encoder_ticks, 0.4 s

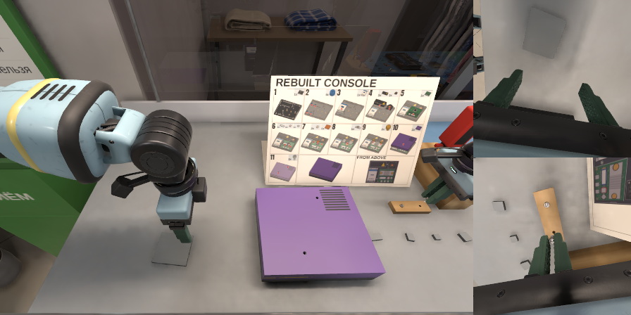R joints 125 74 -120 97 -88 73 -68, 449 -484 63, 0 0 -100, 100 0 0, 8. L joints 120 31 -105 122 91 -77 1, 374 99 111, 0 0 -100, 100 1 0, 85. Torso joints 456. Base. Head 0 48. Camera 163 0 521, 68 0 -74, 0 -100 0
3467,2890,683,3152,1045,2881,1271,8,3413,2402,855,3442,3089,1167,2056,85,456,0,0,2048,2049,2588

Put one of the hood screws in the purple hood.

3541,2891,693,3334,1044,2955,1444,0,3410,2402,854,3440,3087,1168,2055,85,457,0,0,2048,2049,2588
